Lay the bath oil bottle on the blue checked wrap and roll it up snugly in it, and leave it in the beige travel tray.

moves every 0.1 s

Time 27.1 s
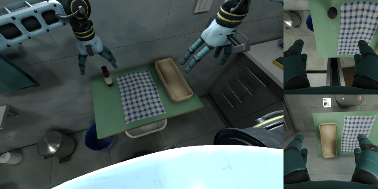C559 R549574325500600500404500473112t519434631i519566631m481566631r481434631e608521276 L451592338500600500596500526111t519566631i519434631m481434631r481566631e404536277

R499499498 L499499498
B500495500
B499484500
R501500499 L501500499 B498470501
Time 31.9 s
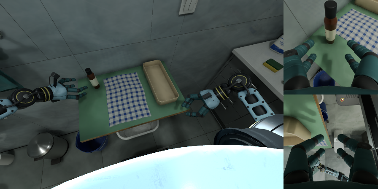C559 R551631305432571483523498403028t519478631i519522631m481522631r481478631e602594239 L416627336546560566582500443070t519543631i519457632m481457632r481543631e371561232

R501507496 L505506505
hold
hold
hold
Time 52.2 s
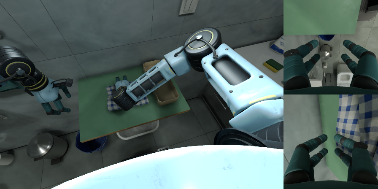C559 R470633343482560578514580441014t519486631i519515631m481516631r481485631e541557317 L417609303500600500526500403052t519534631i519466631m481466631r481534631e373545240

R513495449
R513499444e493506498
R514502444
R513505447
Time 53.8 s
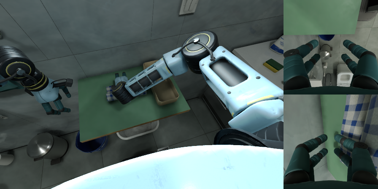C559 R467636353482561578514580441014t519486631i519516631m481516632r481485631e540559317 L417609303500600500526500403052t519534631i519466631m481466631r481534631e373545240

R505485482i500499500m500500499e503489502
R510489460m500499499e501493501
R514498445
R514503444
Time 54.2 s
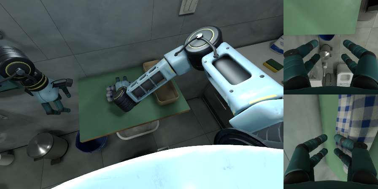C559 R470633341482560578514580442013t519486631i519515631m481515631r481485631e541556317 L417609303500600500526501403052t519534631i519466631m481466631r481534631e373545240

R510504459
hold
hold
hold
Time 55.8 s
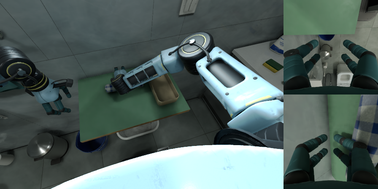C559 R465637365482561578514580441013t519486631i519514631m481514631r481485631e537559316 L417609303500600500526501403052t519534631i519466631m481466631r481534631e373545240

R500486505i500502500
R505485483i500501500m500501500
R510490461i500499500m500499500
R513497445e506495502
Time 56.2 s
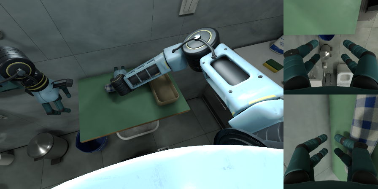C559 R466633359482560578514580441014t519486631i519515631m481516632r481485631e539557317 L417609303500600500526500403052t519534631i519466631m481466631r481534631e373545240

R514503443
R511509459
R505513482
R498511511
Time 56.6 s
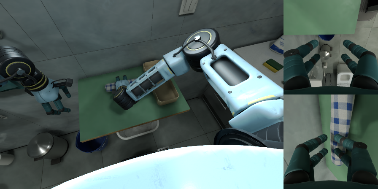C559 R469636347482560578514580442013t519486631i519515631m481515632r481485631e540557317 L417609303500600500526501403052t519534631i519466631m481466631r481534631e373545241

R493507533
R491502547
R490500551e491502498
R489500552m500502500e486504497
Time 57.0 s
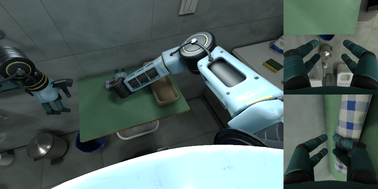C559 R465637362482560578514580441010t519486631i519512631m481512631r481485631e538559317 L417609303500600501526501403052t519534631i519466631m481466631r481534631e373545241

R489500551i500504501m500504501e486504495
R491499541
R495499529m500505501
R497493516i500504500
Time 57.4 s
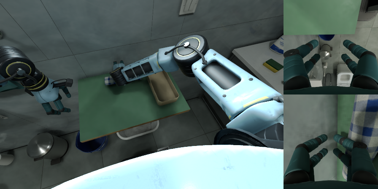C559 R462637376482561578514580441013t519486631i519514631m481514631r481485631e533561315 L417609303500600501526501403052t519534631i519466631m481466631r481534631e373545240

R500487507500500500500i500503500m500504501
R502486497494500499500i500501500
R504490489487500497500i500499500m500499500
R505494484481500496500
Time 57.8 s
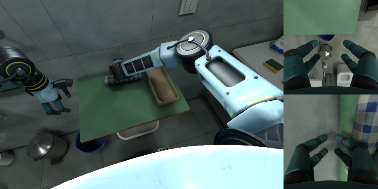C559 R462634375484568572516574434014t519486631i519516631m481516631r481485631e535558316 L417609303500600500526501403052t519534631i519466631m481466631r481534631e373545240

R505496482479500496500
R505496481478500496500i500499500
R504496480477500495500
R505497480477500495500
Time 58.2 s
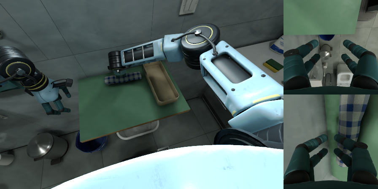C559 R464633368488585552520553418013t519486631i519515631m481515631r481485631e537554317 L417609303500600500526500403052t519534631i519466631m481466631r481534631e373545240

R505497481477500495500
R505497481478500495500
R505497483480500496500
R504498488486500497500
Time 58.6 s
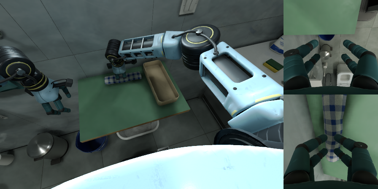C559 R465632362493596529522530407013t519486631i519515631m481515631r481485631e536554316 L417609303500600500526500403052t519534631i519466631m481466631r481534631e373545240

hold
hold
hold
hold
R500502502t500488500i500512500m500512500r500488500
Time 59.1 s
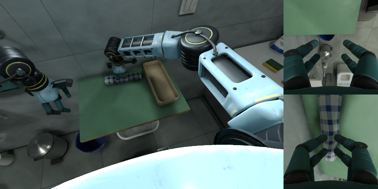C559 R466632361494597525522526406014t519485631i519515631m481515631r481485631e535555316 L417609303500600500526501403052t519534631i519466631m481466631r481534631e373545240

R499506506500501500500t500476500i500524500m500523500r500476500
R499512509500502500500t500476500i500524500m500524500r500476500
R499518510
R499523509
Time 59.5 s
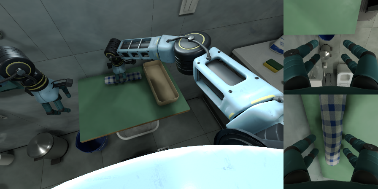C559 R465637364495597525521525405063t519460631i519539631m481539631r481461631e532558315 L417609303500600500526501403052t519534631i519466631m481466631r481534631e373545240

R500525508
R500522505
R500516503i500501500
R501508501
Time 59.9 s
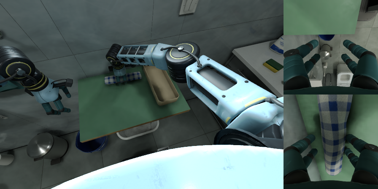C559 R464644366495597525521525405065t519459631i519540631m481541631r481459631e527564312 L417609303500600500526501403052t519534631i519466631m481466631r481534631e373545240

hold
hold
hold
Rt500512500i500488500m500489500r500512500
Rm500488500
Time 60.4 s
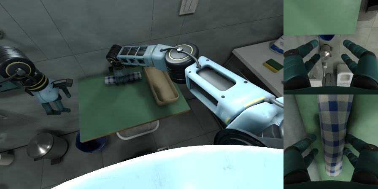C559 R464645367495597525521526406055t519465631i519536631m481536632r481464631e527564312 L417609303500600500526501403052t519534631i519466631m481466631r481534631e373545240

Rt500512500i500488500m500488500r500512500
Rt500512500i500488500m500488500r500512500
Rt500511500i500488500m500488500r500512500
Rt500510497i500485496m500485496r500514496
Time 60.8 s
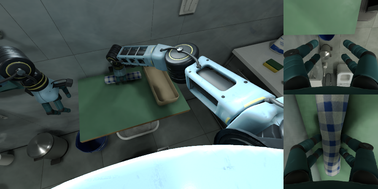C559 R464645367495597525521526406037t519475632i519528632m481527632r481474632e527564312 L417609303500600500526501403052t519534631i519466631m481466631r481534631e373545240

Rt500520492i500470488m500470488r500529489
Rt500528487i500459479m500459479r500539480
R502497499i500459480m500460480
R502493498t500528489
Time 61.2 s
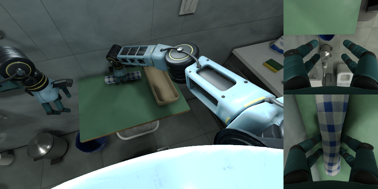C559 R464645366495597525521526406036t519475631i519527632m481526632r481475631e527564312 L417609303500600500526500403052t519534631i519466631m481466631r481534631e373545240

R502484495499501500500
R503474491497501500500
R505466488496501499500
R509463486495503499500
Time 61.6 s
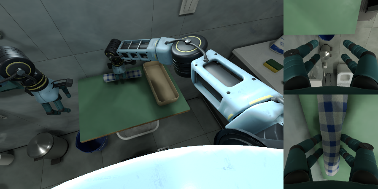C559 R465636364496597522520523405036t519475631i519527632m481526632r481475631e530560314 L417609302500600500526500403052t519534631i519466631m481466631r481534631e373545240

R516466488495509500500e518478509
R526475491494518501500e523481508
R535484496495525502500
R541491498495529502500
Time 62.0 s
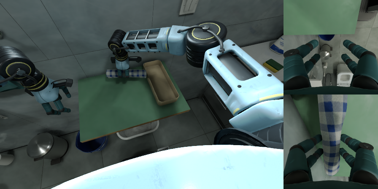C559 R474628361498598517498517402036t519475631i519527632m481525632r481476631e539553317 L417609303500600500526500403052t519534631i519466631m481466631r481534631e373545240

R544494499495531502500
R545495500495532502500t500520491i500470483m500474485r500525486
R544496500496533502500t500489506i500515507m500513506r500487507
R543498500496532502500
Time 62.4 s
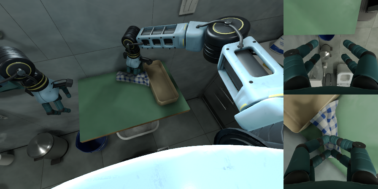C559 R488627361501599512461512409002t519489628i519507627m481509627r481492627e551550318 L417609303500600500526500403052t519534631i519466631m481466631r481534631e373545240

R530499499497522501500
R516499499
R505499499499503500500
hold
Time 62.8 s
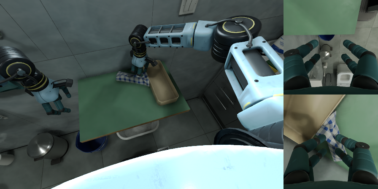C559 R494627361502599510448509415020t519482631i519518631m481518631r481483631e557550318 L416609303500600500526500403052t519534631i519466631m481466631r481534631e373545240

hold
R499500499500499500500t500492500i500508500m500508500r500491500
R497501500500497500500t500480500i500520500m500520500r500480500
R494502501499495500500t500473500i500527500m500528500r500472500
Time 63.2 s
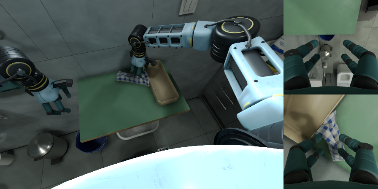C559 R493627362502600510449509414044t519469632i519529631m481529631r481471631e556550318 L417609303500600500526501403052t519534631i519466631m481466631r481534631e373545240

R491502502498493500500i500522500
R490503503497492500500
R489503503498491500500
R489504503498491500500
